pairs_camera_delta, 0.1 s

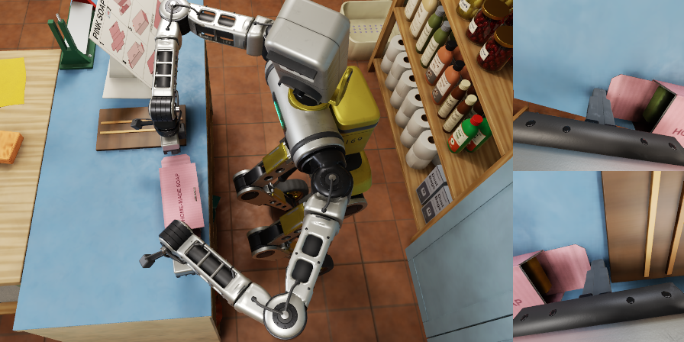R -247 -64 1272, -3 46 89, -19 -88 44, 0. L -183 241 1116, -3 46 89, -19 -88 45, 0. Base. Camera 1121, 3 -46 -89

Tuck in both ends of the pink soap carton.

R: position x=+1 y=+5 z=+0 rotation rx=-0.1 ry=+0.0 rz=+0.0 | L: position x=-1 y=-4 z=+4 rotation rx=+0.0 ry=-0.1 rz=+0.0 grip=+1 | base forward=+0 left=+0 turn_left=+0.0
